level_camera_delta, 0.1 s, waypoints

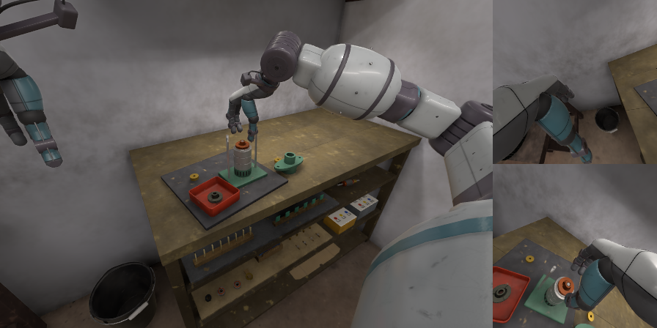R -9 267 622, -2 100 2, -59 -2 81, 55, tips 21 20 153, 34 95 154, 9 96 154. L -361 166 330, 0 100 0, 79 0 -61, 119, tips 22 14 152, 30 -130 154, 6 -130 154. Camera 448, 0 53 85, 100 0 0

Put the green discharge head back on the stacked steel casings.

R532460511499500500501t500500500i500500500m500500500 L500500500
